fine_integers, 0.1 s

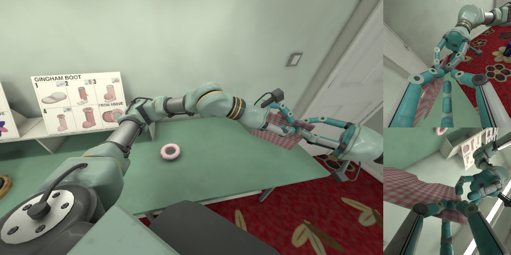R 514 -91 379, 25 96 -16, -32 23 92, 0, tips 0 -6 145, 4 3 145, -9 2 146. L 483 -52 395, 40 -86 -30, -90 -44 6, 17, tips 0 17 147, 15 -6 146, -14 -8 146. Base. Head 30 40. Camera 100 41 630, 66 38 -65, 50 -87 0
51357,-9138,37937,-1304,21165,17225,0,0,-642,14536,375,302,14504,-900,246,14607,48290,-5215,39520,18121,-10771,12761,1668,0,1652,14664,1475,-636,14630,-1433,-806,14645,0,0,0,5221,6987

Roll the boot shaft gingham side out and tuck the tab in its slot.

51248,-9056,38019,-1385,21150,17240,2179,0,1258,13313,-1929,-1122,12485,1850,-1044,12511,48309,-5281,39289,18155,-10756,12723,1903,0,1645,14664,1572,-1237,14729,-1467,-816,14659,6,-4,-4,5198,7006
